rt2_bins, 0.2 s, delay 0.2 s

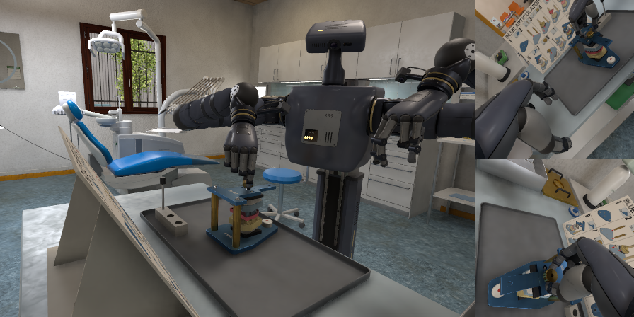R 505 -2 143, 1 1 -100, 79 61 1, 9, tips 12 30 125, 19 62 126, 6 45 70, -10 42 61, -22 41 56. L 390 279 227, 0 0 -100, -87 50 0, 68, tips 15 -5 125, 24 -88 125, 6 -88 126, -10 -40 66, -22 -39 59. Camera 1031 389 330, -76 -61 -20, -63 77 3

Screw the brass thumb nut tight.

0 128 128 128 128 128 128 225 125 109 133 125 145 133 128 128 128 128 128 128 128 128 128 128 128 128 128 128 128 74 128 128 128 128 128 128 128 128 128 128 128 128 128 128 128
